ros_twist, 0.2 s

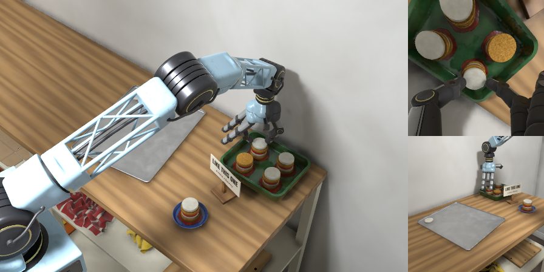R 925 43 946, 0 1 -100, -74 67 1, 39, tips 0 -32 176, 30 121 161, 0 30 178, -30 118 163. Base. Camera -40 -786 2195, 46 54 -70, 76 -64 1

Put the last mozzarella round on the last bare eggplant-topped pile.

twist: {linear: {x: 0.000, y: 0.000, z: 0.000}, angular: {x: 0.00, y: 0.00, z: 0.00}}
gripper: {position: 0.040}
thumb: {thumb_x: 0.000, thumb_y: 0.000, thumb_z: 0.000}
index: {index_x: 0.000, index_y: 0.004, index_z: -0.005}
middle: {middle_x: 0.000, middle_y: 0.000, middle_z: 0.000}
ring: {ring_x: 0.000, ring_y: 0.000, ring_z: 0.000}
cmd_vel: {linear: {x: 0.000, y: 0.000}, angular: {z: 0.00}}
